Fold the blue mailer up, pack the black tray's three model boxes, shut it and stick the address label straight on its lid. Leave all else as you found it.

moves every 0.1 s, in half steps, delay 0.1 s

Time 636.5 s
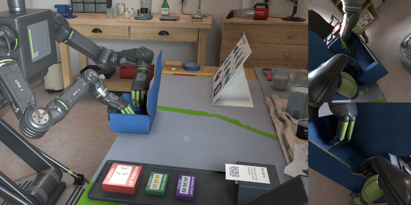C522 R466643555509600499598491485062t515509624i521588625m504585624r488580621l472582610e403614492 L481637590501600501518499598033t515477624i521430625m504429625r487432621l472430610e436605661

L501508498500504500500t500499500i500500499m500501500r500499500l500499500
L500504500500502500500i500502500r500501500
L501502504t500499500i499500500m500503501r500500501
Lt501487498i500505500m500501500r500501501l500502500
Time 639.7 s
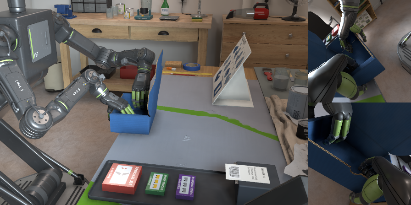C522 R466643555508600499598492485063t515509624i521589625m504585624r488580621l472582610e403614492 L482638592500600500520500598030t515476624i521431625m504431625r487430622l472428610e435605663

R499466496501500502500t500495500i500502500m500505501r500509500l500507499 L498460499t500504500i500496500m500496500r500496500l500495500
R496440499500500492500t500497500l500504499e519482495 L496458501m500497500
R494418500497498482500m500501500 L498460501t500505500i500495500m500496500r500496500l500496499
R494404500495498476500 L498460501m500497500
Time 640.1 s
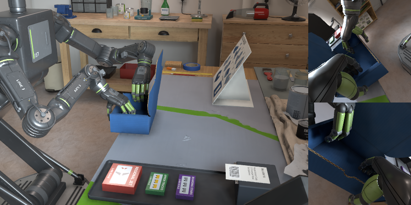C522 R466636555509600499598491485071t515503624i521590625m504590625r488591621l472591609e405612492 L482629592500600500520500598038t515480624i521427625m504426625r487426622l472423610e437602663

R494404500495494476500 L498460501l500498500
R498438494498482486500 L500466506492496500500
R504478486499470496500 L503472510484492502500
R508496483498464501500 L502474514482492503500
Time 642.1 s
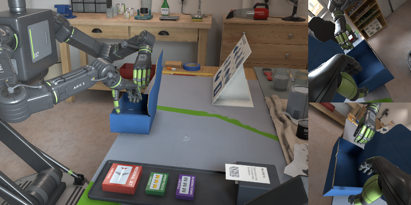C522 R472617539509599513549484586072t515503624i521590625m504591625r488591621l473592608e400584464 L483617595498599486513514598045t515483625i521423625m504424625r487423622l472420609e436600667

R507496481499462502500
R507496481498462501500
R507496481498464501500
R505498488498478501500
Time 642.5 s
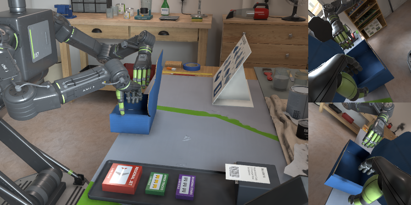C522 R474617534504599514520485597072t515503624i521590625m504591625r488591621l473592608e407584468 L483617595498599486513514598045t515483625i521423625m504424625r487423622l472420609e436600667

R501498496500492500500
hold
hold
hold
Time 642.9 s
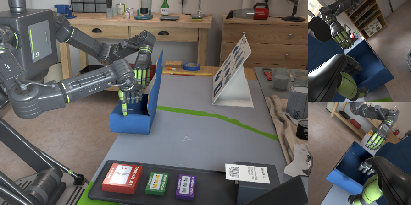C522 R475617533502599514513485598072t515503624i521590625m504591625r488591621l473592608e408584469 L483617595498599486513514598045t515483625i521423625m504424625r487423622l472420609e436600667

hold
L496498501
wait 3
Lt505498500i500496500m500499500
Lt530483498i501481499m500488502r500495500l500499500
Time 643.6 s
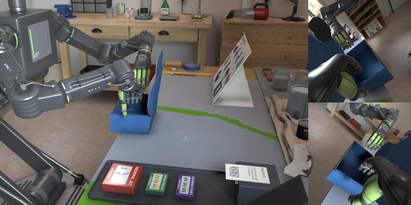C522 R475617533502599514514486598072t515503624i521590625m504591625r488591621l473592608e408584469 L482617595498599486513514598045t515483625i521423625m504423625r487423622l472420609e436600667

Lt549461486i503459491m500466501r499477500l498492498
Lt546443468i505444476m500444491r497456493l493479493
Lt518436456i504457474m501446482r496446480l491469486
Lt489448463i503479483m501466482r497459478l491469481
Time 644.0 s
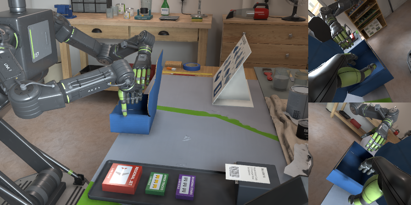C522 R475617533502599514514486598072t515503624i521590625m504591625r488591621l473592608e408584469 L482617595498599486513514598045t572425595i526363605m504366619r484378615l466399603e436600667

Lt484470478i501494493m501485488r499483488l495479483
Lt493491494m500492492r499492492
Lt496498500m500493493l499496495
Rt505503501i500503500
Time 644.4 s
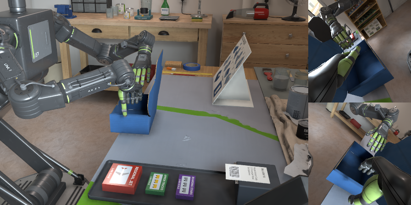C522 R475617533502599514514486598072t515503624i521590625m504591625r488591621l473592608e408584469 L482617595498599486513514598027t559397574i526361602m505350606r483358600l461378586e436600667

Rt530518500i501515497m500511501r499504500l500501499
Rt552544488i503529490m500531498r499514499l497507497
Rt549566469i504541479m500544490r497534491l493516492 Lt501500500
Rt518575455i504535477m500543481r496540483l489527482
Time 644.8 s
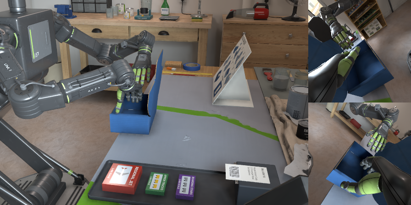C522 R475617533502599514514486598066t559532620i523613619m504613625r487602621l471594608e408584469 L482617595498599486513514598028t556396574i526360602m505346602r482356598l460377585e436600667

Rt489558462m500530480r497530483l491523482 Lt499500500
Rt480534477i501509491r498516489 Lt497499500
Rt488513491i501504496m500507493r499508493 Lt496499500
Rt494504498r499506495l498504495 Lt499499500
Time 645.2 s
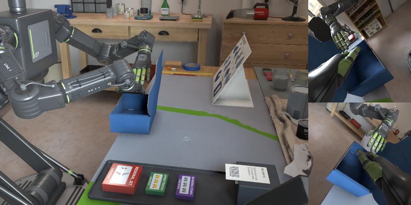C522 R475617533502599514514486598030t560602575i526642598m504651604r483640602l462617592e408584469 L482617595498599486513514598028t556396574i526360602m505346602r482356598l460377585e436600667

R501522502494500502500t497501501r499504496 L501522504504500499500
R504564501486500502500r500502498l499504496 L508564506512500499500
R509592502482498503500t499500500l499505494e512518521 L510592506516500498500
R510598499482498501500t501500500r500499500e515520523 L512596505518498497500
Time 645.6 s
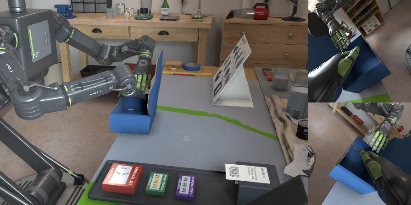C522 R476629533500600506513494599029t556604575i527643597m504653602r483643600l460621588e409586472 L484629596499600494513506599027t556396574i526360602m505346602r482356598l460377585e435603666

R506576500487500499500t500500499 L507576504514498498500
R500546500494500500500t500501500r500499500 L501546504
R498524499r500504495 L499524502
R498520501t499500500 L498520501
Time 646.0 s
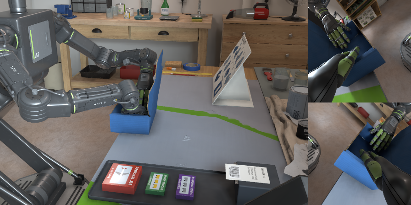C522 R477641533500600500513500599029t557604574i527643597m504653602r483639604l460621588e411589474 L485640597500600500513500599027t556396574i526360602m505346602r482356598l460377585e434605665

R498516501t499500501 L498516501
R499514498t497501501
Rt499500501
Rt500499501 Lt500501502
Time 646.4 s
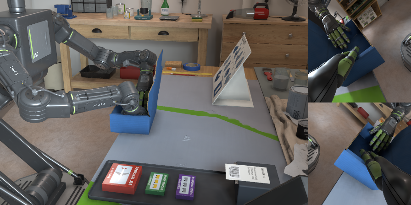C522 R477642533500600501513499599028t555605574i527643597m504653602r483642602l460621588e411590475 L485641597499600499512501599027t556395573i526360602m505346602r482356598l460377585e434606664

Rt500499501 L499512502
Rt500499502
Rt500499502 Lt500501502
Rt501498502 L499510502t498501502
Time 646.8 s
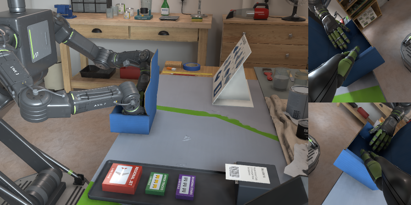C522 R477642533500600501513499599029t555605574i527643597m504653602r483642602l460621588e411590476 L485641597499600499512501599027t557396573i526360602m505346602r482356598l460377585e434606664

R497510497l500499500 L499508502t500502502
R497506497t502498501 L499506502t499501502
Rt500499501 L499504502t499501502
Rt501499501l499504495 Lt502501502
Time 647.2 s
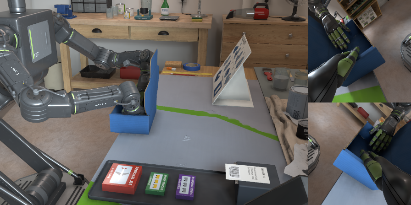C522 R477641533499600501513500599029t553604575i527643597m504653602r483642602l461619590e411590476 L485641597499600499512501599028t555396574i526360602m505346602r482356598l460377585e434605664

Rt503499501 Lt501501502
Lt499500501
Rt501500500 Lt498500501
Rt502499500 Lt499500501 B501499500
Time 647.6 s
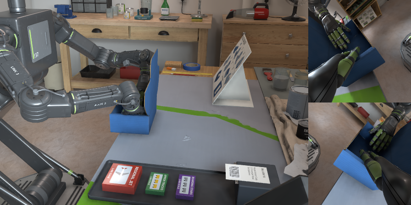C522 R477641533500600500513500599029t555604575i527643597m504653602r483642602l460620588e411590476 L485641597499600500512500599028t556396575i526360602m505346602r482356598l460377585e434605664

L499506502t500500501 B502499500
Rt503499501 B503498501
Rt502499501 Lt499500501i500497496 B504498501
Lt498500501 B505497501
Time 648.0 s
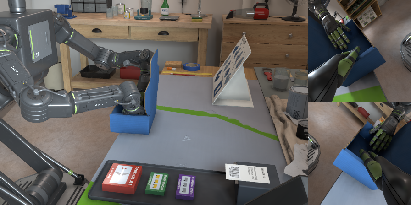C522 R478641533500600500513500599030t558603574i527643597m504653602r483642602l460621588e412590475 L486641596500600499512501599028t557397575i526360601m505346602r482356598l460377585e434606664

B507496500
Rt498500501 B508496501
Lt498499500 B508496501
B508495501
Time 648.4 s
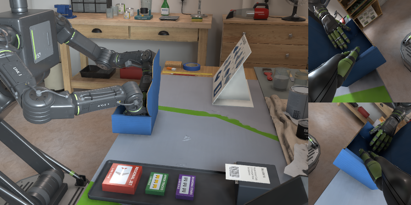C522 R480641532500600500512500599030t558603574i527643597m504653602r483642602l460621588e414590473 L488641595500600500512500599028t556397575i526360601m505346602r482356598l460377585e436606662

Rt498500502 Lt497499500 B509495501
Lt498500501 B509495502
Rt497500502 Lt498500501 B509495502
Lt498500501 B509495501
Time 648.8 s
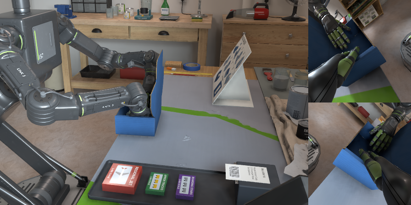C522 R484641529500600500512500599030t558603574i527643597m504653602r483642602l460621588e418590471 L492641592500600500512500599028t556396574i526360601m505346602r482356598l460377585e439606660

Rt497500502 B509495501
Rt497500501 B508495501
Lt499500501 B507496501
B507496501
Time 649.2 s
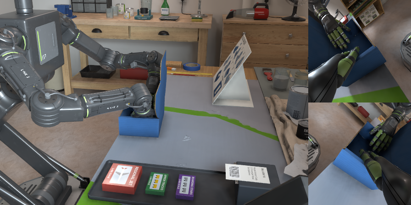C522 R488641527500600500512500599029t555604574i527643597m504653602r483642602l460621588e422590468 L495641590500600500511500599028t555396574i526360601m505346602r482356598l460377585e442606657

Lt499500501 B506497501
Rt500500502 B505497501
B504498500
hold
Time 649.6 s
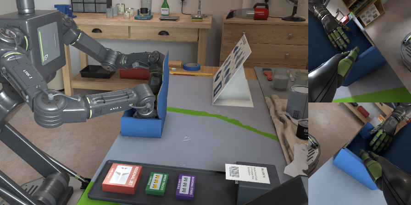C522 R490641526500600500511500599030t556604574i527643597m504653602r483642602l460621588e425590466 L497641589500600500511500599028t556396574i526360601m505346602r482356598l460377585e445606656

Rt497501501
B501499501
hold
R500508494t499500501 B502498501
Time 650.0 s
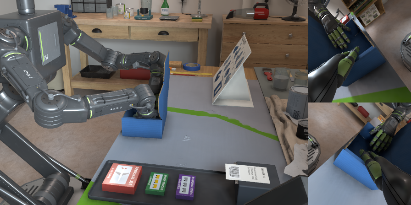C522 R490641525501600500511500599029t556604574i527643597m504653602r483642602l460621588e425590466 L498641588500600500511500599027t555396574i526360601m505346602r482356598l460377585e445606655

B504498500
Rt497500501 B505497500
B506497501
Rl500499500 B507496501
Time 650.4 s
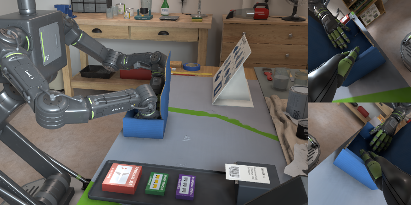C522 R492641524500600500511500599029t555604574i527643597m504653602r483642601l460621588e426590465 L499641587500600500511500599028t555396574i526360601m505346602r482356598l460377585e446606654

B508496501
Rt498500502 B508495501
Rl499504495 B509495501
Rt498500502 B509495501
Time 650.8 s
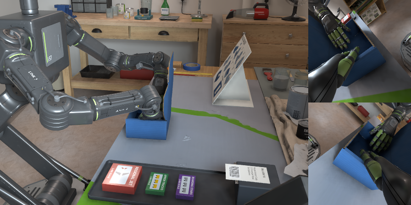C522 R495641522500600500511500599029t554604575i527643597m504653602r483642601l461619590e431590462 L503641585500600500511500599028t555396574i526360601m505346602r482356598l460377585e450606652

Rt500499501 B509495502
Rt500499501 Lt499501501 B509495502
Rt500499501 B509495501
B508495501
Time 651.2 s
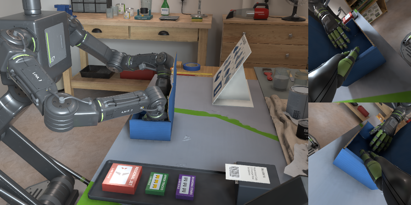C522 R499641520500600500510500599029t555604574i527643597m504653602r483642601l460620588e435590460 L506641583500600500510500599028t555396574i526360601m505346602r482356598l460377585e453606649

Rt499500501 Lt501501501 B508496501
Lt502501501 B507496501
Lt502501501 B506496501
Rt499500502 B505497501
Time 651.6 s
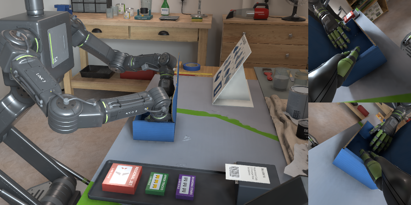C522 R502641518500600500510500599029t556604574i527643597m504653602r483642601l460620588e437590458 L509642581500600500510500600029t558397574i526360601m505346602r482356598l460377585e455606648

Lt498500501 B505498501
hold
Lt497499501 B502499500
Rt499499502 Lt497499501
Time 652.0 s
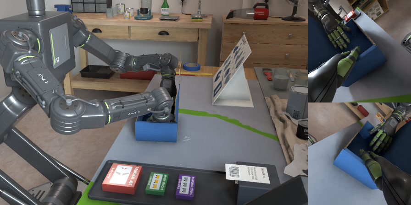C522 R504641517500600500510500600029t556604574i527643597m504653602r483642601l460621588e439590457 L510642580500600500509500600029t557397574i526360601m505346602r482356598l460377585e457606647

B501499500
Lt496499501 B502498501
Rt500500501 Lt496499501 B504498501
Lt496499501 B506497501
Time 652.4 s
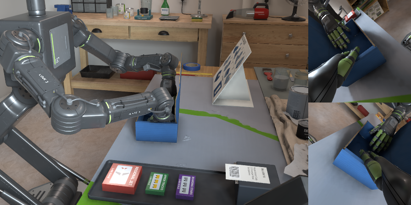C522 R504641517500600500510500600030t555604575i527643597m504653602r483642601l460621588e440590456 L511641580500600500509500600028t555396574i526360601m505346602r482356598l460377585e457606646

B507496500
Rt500499501 B508495501
Rt499500501 B508495501
Lt499500501 B509495501
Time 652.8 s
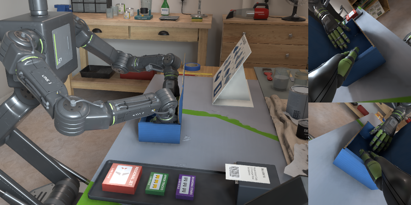C522 R507641515500600500509500600030t556604574i527643597m504653602r483642601l460621588e443590454 L513641578500600500509500600027t554395574i526360601m505346602r482356598l460377585e459606644

Rl500502497 B509495501
Rr500499500 B508496502
Rt499500501r499503496 Lt500501501 B507496502
B507496501
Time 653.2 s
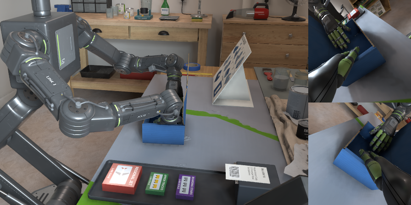C522 R511641513500600500509500600029t557604574i527643597m504653602r483640603l461620588e447590452 L517641576500600500509500600027t555396574i526360601m505346602r482356598l460377585e462606642

Lt499500501 B506497500
Rt499499502 Lt499500501 B504498500
Rr500503496 B503498501
Rt498500502
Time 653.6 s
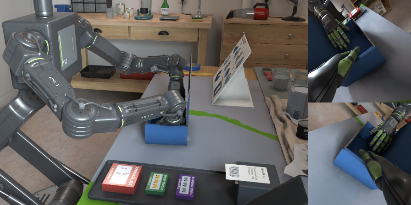C522 R513641511500600500509500600029t556604574i527643597m504653602r482642601l461620588e449590451 L519641575500600500509500600028t556396575i526360601m505346602r482356598l460377585e465606641

Rt498500501
Rt497500501
hold
Rt493502501 Lt499500500
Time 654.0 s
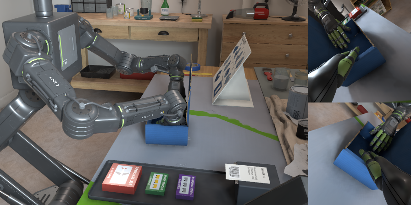C522 R513641511501600500509500600030t558603574i527643597m504653602r483642601l461620588e450590450 L519641575500600500508500600028t555396575i526360601m505346602r482356598l460377585e465606640

Rt494502501
hold
Rt499499501
Rt501499501 Lt500500501
Rt500499501
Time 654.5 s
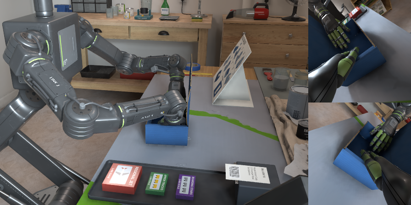C522 R513641511501600500509500600028t552605574i527643597m504653602r483642601l461621588e450590450 L519641575500600500508500600027t554395574i526360601m505346602r482356598l460377585e465606640

R498498499 L498498499t501501501
R489500496500502500500 L491500496500502500500
R480504494 L482504492500504500500
R475504491502502500500 L473506492500506500500
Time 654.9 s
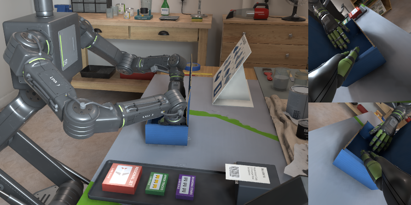C522 R513641511500600500510500600028t551605575i527643597m504653602r483642601l461621588e449590450 L519641574500600500509500600028t555396575i526360601m505346602r482356598l460377585e465606640

R472506488500504500500t502499501 L474506494500506498500
R472508488 L483506496
R475510490500502500500
R484510492t504499500 Lt502501500
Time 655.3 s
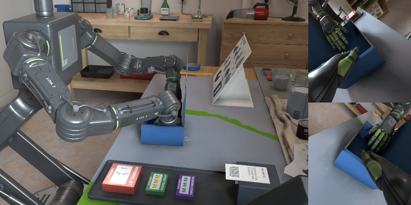C522 R508641510500600500512500599028t551605575i527643597m504653602r483642601l461621588e445590446 L515642572500600500512500599028t554396575i526360601m505346602r482356598l460377585e463607641

R490508492500500498500
Rt506498501
Rt507497501 Lt502501501
R493510496t507496501
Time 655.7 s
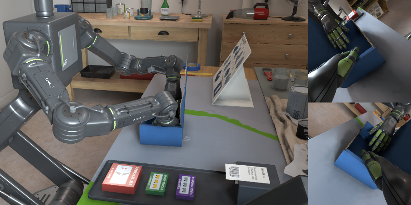C522 R507641509499600500514500599028t552605574i527643597m504653602r483642601l461621588e444590445 L515642572500600500512500599028t554396574i526360601m505346602r482356598l460377585e464607641

R495516495 L497512503t501501501
R495522495t506497501 L497516503t501501501
R492526494 L497522505
R492530492 L497526505
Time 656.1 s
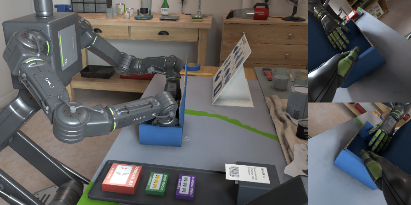C522 R507642510499600501514499599029t555604574i527643597m504653602r483642601l461621588e444591446 L515642572500600499512501599028t555396574i526360601m505346602r482356598l460377585e463607640

L497526507
hold
R494528491t502498503
Lt500502502
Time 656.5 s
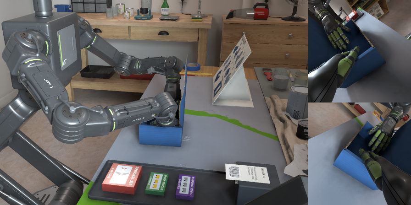C522 R507642510499600501514499599029t558604573i527643597m504653602r483642601l461621588e444591446 L514643572499600499512501599028t556396574i526360601m505346602r482356598l460377585e463607640

hold
Rt502497503l500499500
R494524491t501498503 L497520507t501501502
R493516489t500498503 L497512507t503502502
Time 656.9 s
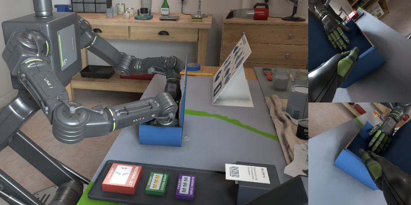C522 R507642510499600502514499599030t557604574i527643597m504653602r483642601l461621588e444591446 L515643572499600499512501599028t553396574i526360601m505346602r482356598l460377585e464607640

R493508489l499504495 L497504507t501501502
R494500491 L497496507i501497496
R494498493 L497492507
R496498493t503499500 Lt501501501
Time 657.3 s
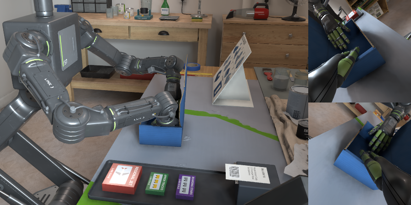C522 R507642510499600500514500599030t554603576i527643597m504653602r483642601l461620589e444591445 L514642572499600500512500599028t555396575i526360601m505346602r482356598l460377585e464607640

Rt503499500 Li500497496
Lt502501500
R497500497t501500500
R497496497t501500500 L499496502
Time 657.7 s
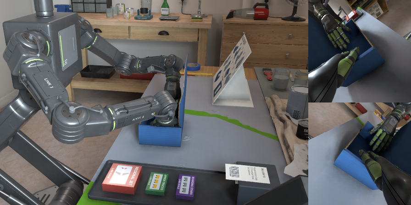C522 R506641509500600500513500599030t557603575i527643597m504653602r483642601l461620588e444590445 L514641572500600500512500599028t554396575i526359601m505346602r482356598l460377585e463607641

R497486497e500484498 L499486502t501500500e500486500
R500470498e500466498 L499468502e500468500
R500452500t500500499e500456500 L498452500e502456500
R498444500t498501499e502454500 L498444500t500499499e504452499
